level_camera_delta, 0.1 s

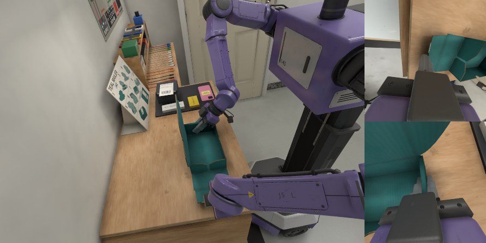R -32 614 612, -69 72 -4, -10 -4 99, 13. L 17 610 272, -11 94 34, -8 -34 93, 0. Base. Camera 642, -10 67 73, 99 15 0

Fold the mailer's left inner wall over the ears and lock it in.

R497507497503500503492 L495504530515504494500 B500500500
